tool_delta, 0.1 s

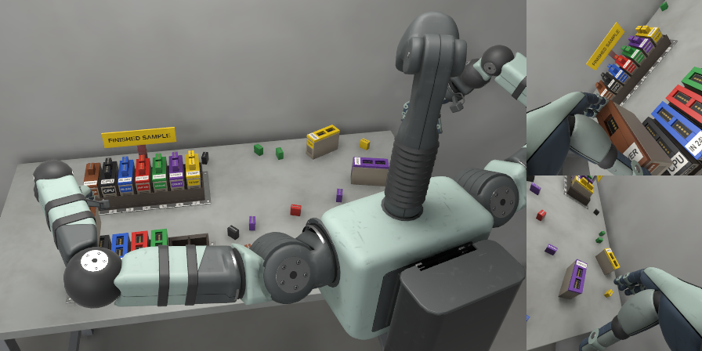R 418 801 1166, 0 100 0, -80 0 60, 81, tips 13 -10 103, 18 89 104, 3 90 105, -11 90 102. L -395 833 844, 1 100 1, 13 1 -99, 81, tips 13 15 101, 18 -94 101, 4 -93 104, -10 -93 101. Base. Camera 1873, 0 64 77, 100 0 0

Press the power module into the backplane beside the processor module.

R500500500 L467507519499499499500t498476504i500519505m501514502r501508502 B500500500
